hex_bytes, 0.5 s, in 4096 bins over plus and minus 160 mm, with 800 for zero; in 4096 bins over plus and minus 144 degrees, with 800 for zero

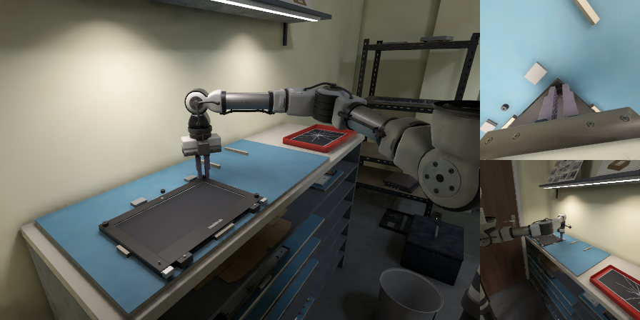R -120 335 751, 0 100 0, 95 0 32, 11. Base. Camera 376, -1 36 93, 100 2 0

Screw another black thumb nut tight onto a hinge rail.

8057FA8027FF800B8FEEE800800800
